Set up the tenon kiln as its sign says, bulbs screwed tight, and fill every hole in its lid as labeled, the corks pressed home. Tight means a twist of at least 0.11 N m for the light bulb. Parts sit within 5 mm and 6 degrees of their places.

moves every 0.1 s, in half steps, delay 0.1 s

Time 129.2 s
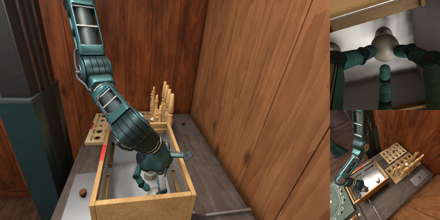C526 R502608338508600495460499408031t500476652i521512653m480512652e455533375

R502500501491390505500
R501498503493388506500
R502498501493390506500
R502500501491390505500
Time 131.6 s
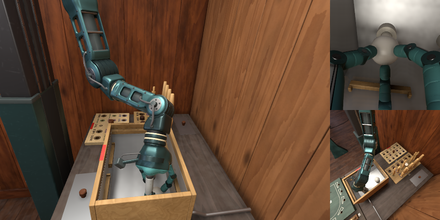C526 R502611338509600496544500590031t500477652i521512653m480512653e455540393

R500508500511614496500t500499501
R499508502511614496500i498499499
R499508502512614497500t500498501
R500508500512614497500i497498498
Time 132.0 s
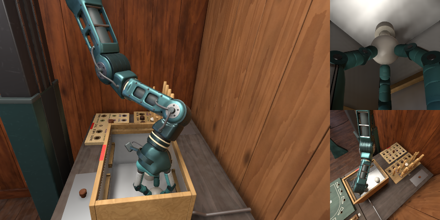C526 R502611338509599495596493528031t500478652i522513653m479512653e466532383

R500508500512614497500t500497502
R499508502511612496500i497498499m501500499
R499508502511612496500t500497502
R499508502511614496500
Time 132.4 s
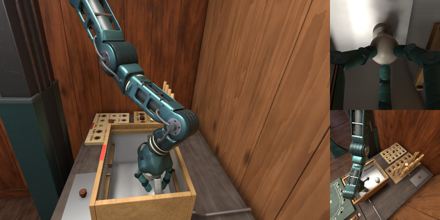C526 R502611338508600495585490448031t500476653i520512652m479512653e470523371

R497506501511614496500
R497506501511612496500
R497506501511612494500
R497506501511612494500t500501499
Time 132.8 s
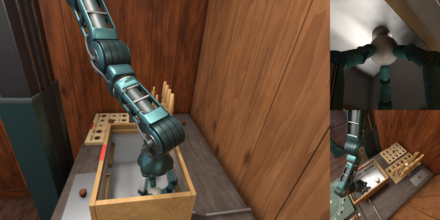C526 R503611338508600495518494402032t500474654i520511652m480512652e462527370

R497506501511612496500t500502499i499499500
R499506502511614496500t500503499m500500501
R498506504510614493500t500504499
R498506504510612493500
